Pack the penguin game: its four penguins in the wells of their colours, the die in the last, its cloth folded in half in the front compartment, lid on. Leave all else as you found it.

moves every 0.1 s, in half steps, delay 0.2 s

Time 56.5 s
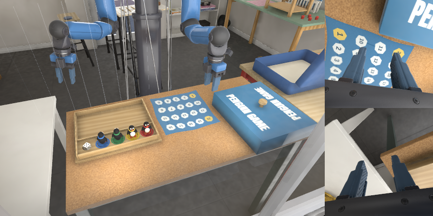C540 R393633455490599487599511508045e429593535 L552636449501600500539500408045e534593526

R573502484504464500500 L493502501
R573504484504464500500
R573504484503464499500
R573502484503464499500
R573500482503464499500
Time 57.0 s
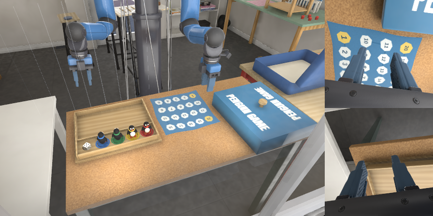C540 R415634450494599488589510545045e426593535 L550637449501600500530500405045e533593526

R573502482504464500500
R574502484504464500500
R573502484503464499500
R573502484503466499500
R573502484502464501500
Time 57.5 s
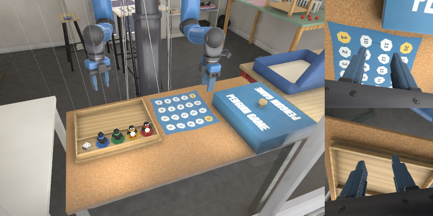C540 R434635446497599490570509571045e424593529 L550637450501600500530500405045e534593526

R572502485504464502500
R573502484504464500500
R573502484504464500500
R574502484503464499500
R574500484503464499500
